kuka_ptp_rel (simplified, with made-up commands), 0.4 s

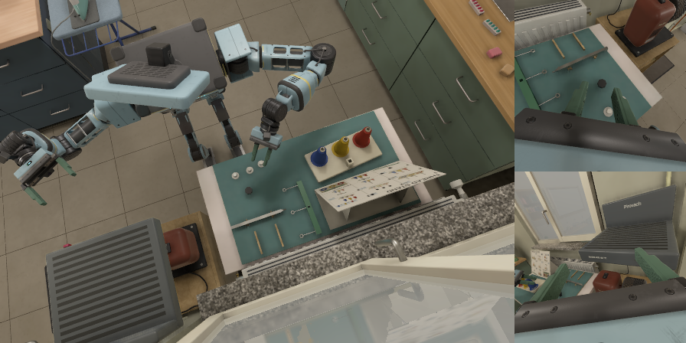R joints 41 65 53 121 -78 70 0, 418 -440 1218, 88 47 -7, 47 -88 -2, 110. L joints 114 71 -73 135 -103 53 24, 481 186 969, 53 -53 -66, -71 -71 -1, 40. Torso joints 335. Base. Camera 858 123 2037, -30 4 -95, 35 94 -7

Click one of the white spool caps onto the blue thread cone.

R: PTP_REL {A1 0.11, A2 0.23, A3 -0.02, A4 -0.11, A5 0.09, A6 -0.06, A7 0.08}
L: PTP_REL {A1 -5.93, A2 -6.76, A3 -6.69, A4 2.07, A5 -10.15, A6 -5.44, A7 -0.73}
SET_torso({t1 -1.3})
